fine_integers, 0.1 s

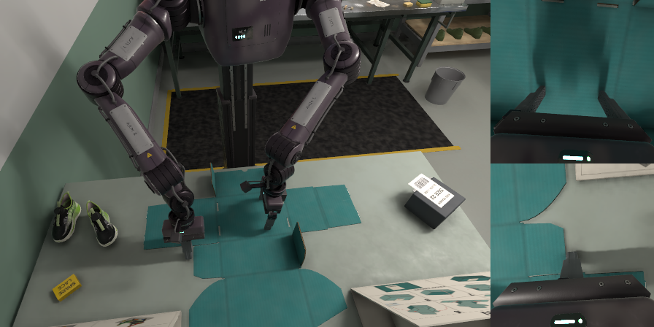R 572 -334 15, 34 -7 -94, -16 -99 1, 0. L 498 -70 16, -2 -14 -99, -99 17 0, 104. Base. Camera 974 -270 839, -63 18 -75, 28 96 -1
57199,-33379,1473,30458,-2398,5344,0,49824,-6960,1601,19508,-23168,1417,10363,0,0,0

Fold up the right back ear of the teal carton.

57479,-32762,1556,30598,-2382,5351,0,49576,-7036,639,19424,-23150,1502,10431,0,2,5
